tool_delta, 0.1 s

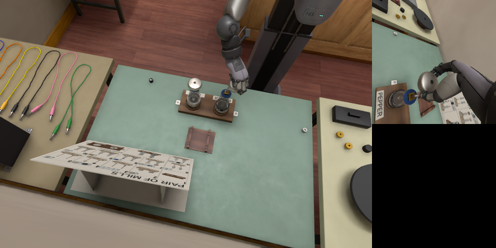R 191 659 451, 1 100 0, 46 -1 -89, 48, tips 13 8 104, 20 69 106, 5 69 105, -8 32 49. Base. Camera 897, 1 91 41, 100 -2 0

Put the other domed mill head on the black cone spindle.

R491478505501499499485t502523496i499488499m500489498r500500500 B500500500
